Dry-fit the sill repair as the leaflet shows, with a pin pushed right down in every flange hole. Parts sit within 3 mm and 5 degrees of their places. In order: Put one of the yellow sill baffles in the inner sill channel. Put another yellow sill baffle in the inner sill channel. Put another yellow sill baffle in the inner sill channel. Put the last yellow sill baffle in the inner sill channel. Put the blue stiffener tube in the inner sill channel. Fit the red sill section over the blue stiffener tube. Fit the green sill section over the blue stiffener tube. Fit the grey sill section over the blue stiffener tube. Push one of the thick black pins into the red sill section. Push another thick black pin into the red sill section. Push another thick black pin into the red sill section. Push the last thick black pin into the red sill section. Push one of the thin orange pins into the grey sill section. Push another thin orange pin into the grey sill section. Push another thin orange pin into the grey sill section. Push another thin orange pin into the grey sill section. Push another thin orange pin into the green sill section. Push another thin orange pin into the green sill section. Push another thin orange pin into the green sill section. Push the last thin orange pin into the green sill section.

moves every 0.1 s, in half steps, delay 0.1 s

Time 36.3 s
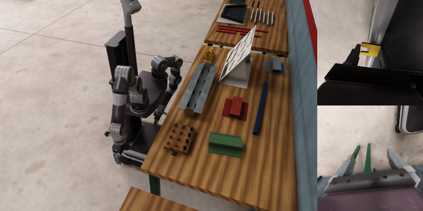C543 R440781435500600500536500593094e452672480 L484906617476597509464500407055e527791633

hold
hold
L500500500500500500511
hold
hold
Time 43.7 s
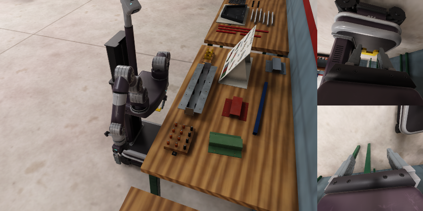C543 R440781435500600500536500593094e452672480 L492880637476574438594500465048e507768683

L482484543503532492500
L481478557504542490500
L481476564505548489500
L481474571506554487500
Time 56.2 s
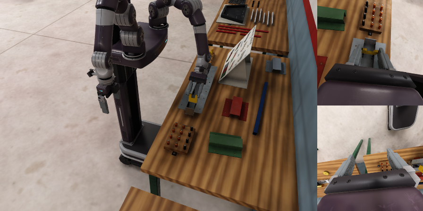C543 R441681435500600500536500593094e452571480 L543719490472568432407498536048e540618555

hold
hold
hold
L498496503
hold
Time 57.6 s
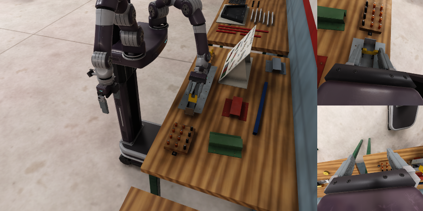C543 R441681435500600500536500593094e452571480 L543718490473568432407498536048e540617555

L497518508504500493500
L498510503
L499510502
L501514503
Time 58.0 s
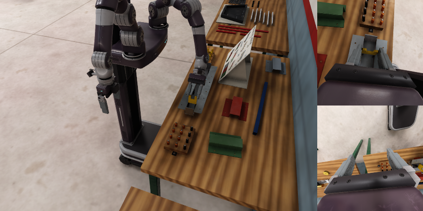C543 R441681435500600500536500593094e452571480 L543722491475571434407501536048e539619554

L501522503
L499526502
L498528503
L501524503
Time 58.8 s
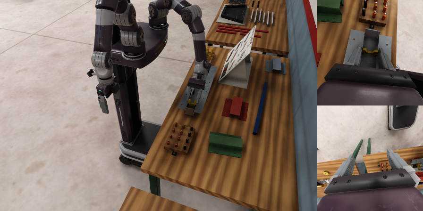C543 R440681435500600500536500593094e452571480 L543730491475570433407501536048e540627553

hold
hold
hold
L499484502
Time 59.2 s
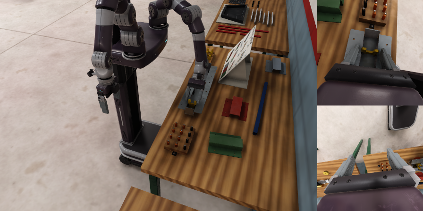C543 R441681435500600500536500593094e452571480 L543731491475570433407501536061e540627553

L499460502
L500428504
L500396504
L503396518502506497500
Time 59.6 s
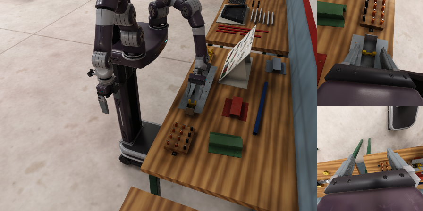C543 R441681435500600500536500593094e452571480 L543716491475570433407501535061e538614556

L510428544504514493500
L517462570505522492500
L524486586507526488500
L529498594507528485500
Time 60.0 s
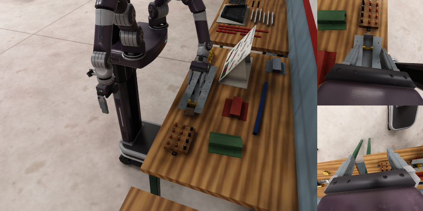C543 R440681435500600500536500593094e452571480 L546706502473574438411505546061e539604562

L527502595507530485500
L526502594507530485500
L526502594509530486500
L527500595509530486500
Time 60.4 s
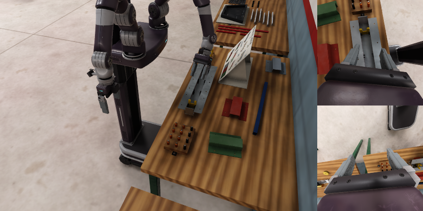C543 R441681435500600500536500593094e452571480 L552707521469580448424512563061e544600571

L528502598507530485500
L529502596508530484500
L527502595510528485500
L527502595509528486500
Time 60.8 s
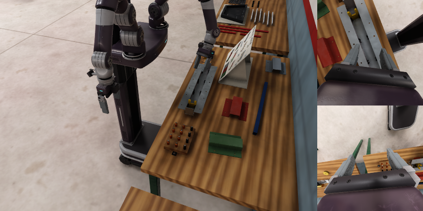C543 R441681435500600500536500593094e452571480 L558707541469586459440516579061e548596580

L527502595507530485500
L529502596508530484496
L529502596510530485500
L529500596510530485496
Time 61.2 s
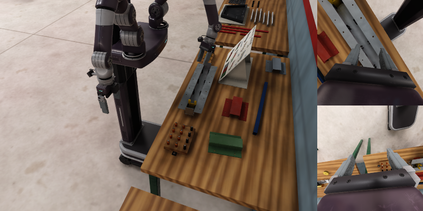C543 R441681435500600500536500593094e452571480 L565708563472591471462517591057e551593591

L531500597508528484500
L532502596508528484495
L530502595509530486500
L530502595509530486496
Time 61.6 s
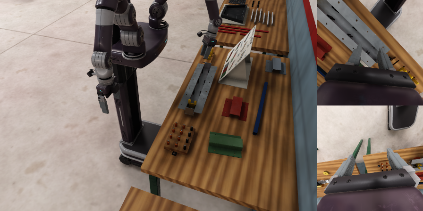C543 R440681435500600500536500593094e452571480 L572708583477595481484516597048e552592600

L530502595510528485500
L532500596508528484495
L532500596508530484500
L532500596510530485496
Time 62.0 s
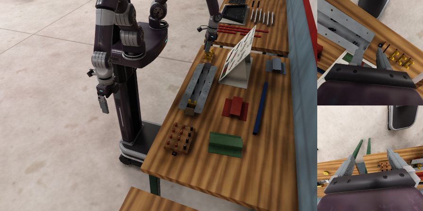C543 R441681435500600500536500593094e452571480 L579708603485598490506511599039e552591610

L531500593510530485500
L533500594508528484495
L531500593508528484500
L527500581509524486500
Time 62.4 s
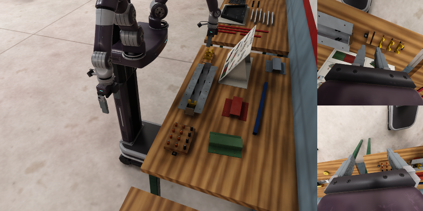C543 R441681435500600500536500593094e452571480 L585708620494600496525505597030e552591617

L520500558506518490500
L511510535503512495500
L505528515
L501546506
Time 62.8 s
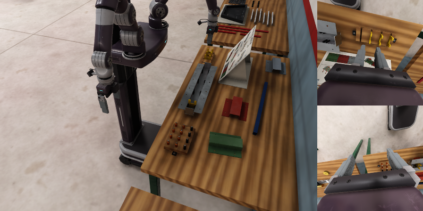C543 R440681435500600500536500593094e452571480 L588710631499600499536501593030e552593623

L499556502
L499560502
L500560500501500498500
L500554500
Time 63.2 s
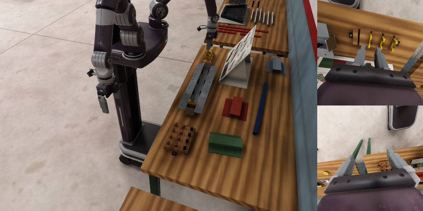C543 R441681435500600500536500593094e452571480 L588722631499600500536501593030e557601624

L499546502
L499532502
hold
hold
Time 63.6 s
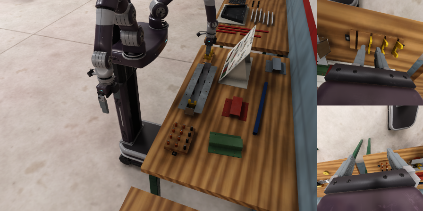C543 R441681435500600500536500593094e452571480 L588731631499600500536500593030e561610625

hold
hold
hold
L500536500
L500568500499498497492
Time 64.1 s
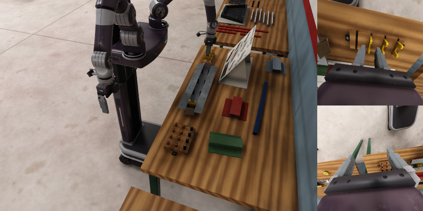C543 R441681435500600500536500593094e452571480 L588731631500600500536500593030e561610625

L500560500
L500530500
L497510501500500500500
L497502501500500500479
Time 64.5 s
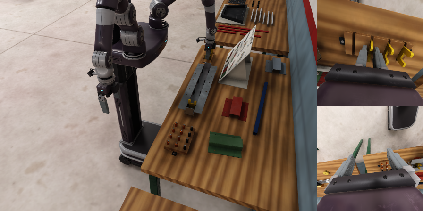C543 R441681435500600500536500593094e452571480 L589742631500600500536500593022e564619625

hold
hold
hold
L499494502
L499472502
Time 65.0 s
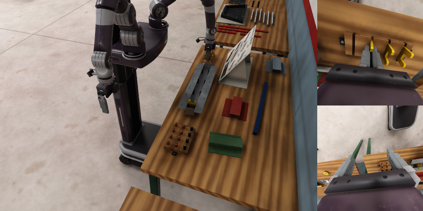C543 R441681435500600500536500593094e452571480 L588742631500600500536500593009e564620625

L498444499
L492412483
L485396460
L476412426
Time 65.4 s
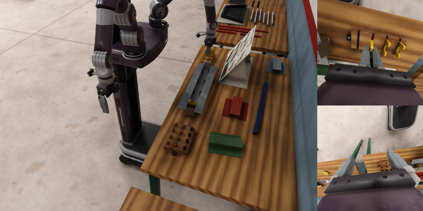C543 R441681435500600500536500593094e452571480 L588728628501600500535499594010e561609624

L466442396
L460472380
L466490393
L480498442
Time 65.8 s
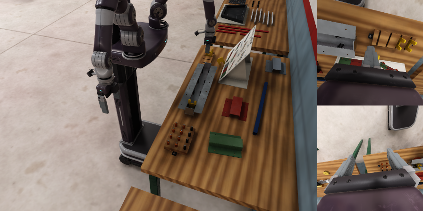C543 R440681435500600500536500593094e452571480 L580718604501600501536499593000e553596606

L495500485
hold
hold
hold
